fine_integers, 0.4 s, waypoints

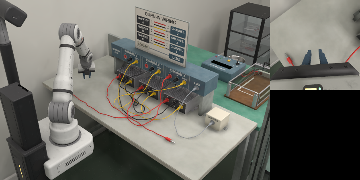R 536 405 92, 24 36 -90, 83 -56 -1, 25. Camera -623 -1156 1173, 61 59 -53, 69 -73 -1
53593,40464,9158,-25428,-13417,-5666,2482

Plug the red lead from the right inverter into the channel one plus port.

43760,44046,8209,-20822,-18852,-4660,2482
